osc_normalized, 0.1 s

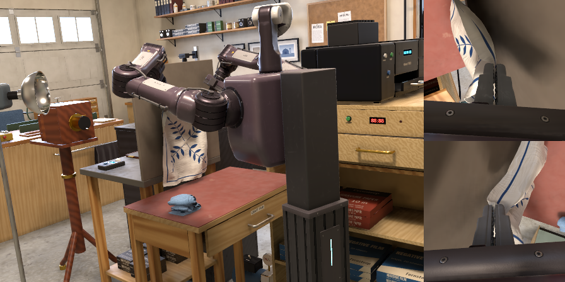R 742 -173 1157, 25 54 -80, -85 -29 -45, 2. L 660 82 1168, 48 -35 -80, 88 15 46, 2. Base. Camera -1012 896 1372, 83 -52 -19, -54 -84 -8

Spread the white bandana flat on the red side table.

[0.009, 0.015, 0.014, 0.018, -0.003, -0.016, 0.98, 0.016, 0.036, 0.012, -0.013, -0.008, 0.039, 1.00, 0.000, 0.000, 0.000]
